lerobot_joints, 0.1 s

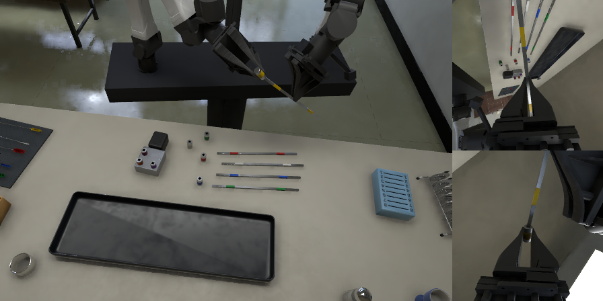R joints 53 -6 145 -63 122 32, 378 1 296, 92 33 20, -38 68 63, 15. L joints 25 -7 109 39 67 -50, 380 110 218, 35 -59 -72, 94 22 28, 5. Camera 897 -166 747, -56 12 -82, 11 99 7
{"right_j1.pos": 52.7, "right_j2.pos": -5.8, "right_j3.pos": 144.9, "right_j4.pos": -62.7, "right_j5.pos": 122.3, "right_j6.pos": 32.5, "right_grip.pos": 20, "left_j1.pos": 25.4, "left_j2.pos": -6.7, "left_j3.pos": 109.5, "left_j4.pos": 38.9, "left_j5.pos": 67.3, "left_j6.pos": -49.8, "left_grip.pos": 7}

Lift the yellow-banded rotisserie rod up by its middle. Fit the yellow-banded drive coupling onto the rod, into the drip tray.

{"right_j1.pos": 52.7, "right_j2.pos": -5.9, "right_j3.pos": 144.9, "right_j4.pos": -62.7, "right_j5.pos": 122.4, "right_j6.pos": 32.7, "right_grip.pos": 7, "left_j1.pos": 25.1, "left_j2.pos": -7.6, "left_j3.pos": 112.1, "left_j4.pos": 35.6, "left_j5.pos": 65.4, "left_j6.pos": -47.2, "left_grip.pos": 0}
